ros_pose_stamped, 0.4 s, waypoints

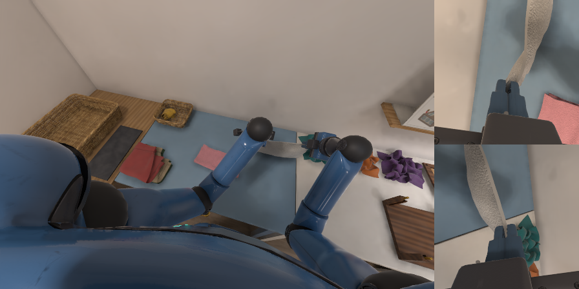R 548 -246 1006, 57 17 -81, 82 0 57, 4. L 548 -64 1006, 57 -17 -81, -82 0 -57, 5. Base. Camera 99 19 1553, 54 15 -83, 27 -96 0
right_pose: {position: {x: 0.5475, y: -0.2459, z: 1.0065}, orientation: {x: 0.653, y: 0.691, z: 0.269, w: 0.155}}
right_gripper: {position: 0.0039}
left_pose: {position: {x: 0.5482, y: -0.0640, z: 1.0061}, orientation: {x: -0.652, y: 0.691, z: -0.271, w: 0.154}}
left_gripper: {position: 0.0047}
base: {forward: 0.0000, left: 0.0000, turn_left: 0.000}

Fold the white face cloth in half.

right_pose: {position: {x: 0.5479, y: -0.2460, z: 1.0440}, orientation: {x: 0.653, y: 0.691, z: 0.269, w: 0.155}}
right_gripper: {position: 0.0064}
left_pose: {position: {x: 0.5486, y: -0.0641, z: 1.0442}, orientation: {x: -0.652, y: 0.691, z: -0.271, w: 0.154}}
left_gripper: {position: 0.0066}
base: {forward: 0.0000, left: -0.0002, turn_left: 0.000}
